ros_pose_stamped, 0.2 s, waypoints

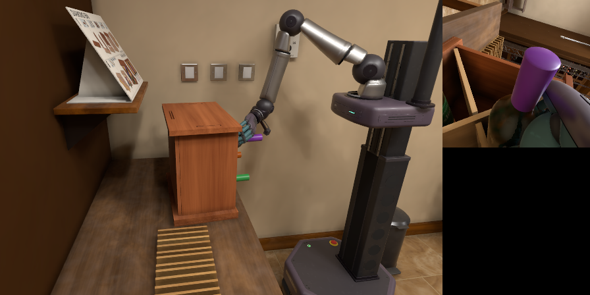R 588 -29 245, 91 8 -42, -8 100 2, 67, tips 17 7 125, 22 89 125, 4 89 125, -12 82 122, -27 88 110. Base. Camera 820 1027 631, -16 -92 -37, -99 17 2
pose: {position: {x: 0.5880, y: -0.0292, z: 0.2450}, orientation: {x: -0.028, y: 0.841, z: 0.027, w: 0.540}}
gripper: {position: 0.0670}
thumb: {thumb_x: 0.0172, thumb_y: 0.0073, thumb_z: 0.1246}
index: {index_x: 0.0218, index_y: 0.0893, index_z: 0.1253}
middle: {middle_x: 0.0044, middle_y: 0.0893, middle_z: 0.1250}
ring: {ring_x: -0.0124, ring_y: 0.0818, ring_z: 0.1218}
little: {little_x: -0.0274, little_y: 0.0875, little_z: 0.1098}
base: {forward: 0.0000, left: 0.0000, turn_left: 0.000}

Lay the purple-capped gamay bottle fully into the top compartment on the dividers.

pose: {position: {x: 0.5878, y: -0.0296, z: 0.2445}, orientation: {x: 0.024, y: 0.837, z: 0.108, w: 0.536}}
gripper: {position: 0.0519}
thumb: {thumb_x: 0.0165, thumb_y: 0.0547, thumb_z: 0.1116}
index: {index_x: 0.0200, index_y: 0.0582, index_z: 0.1213}
middle: {middle_x: 0.0047, middle_y: 0.0718, middle_z: 0.1221}
ring: {ring_x: -0.0122, ring_y: 0.0772, ring_z: 0.1209}
little: {little_x: -0.0274, little_y: 0.0875, little_z: 0.1100}
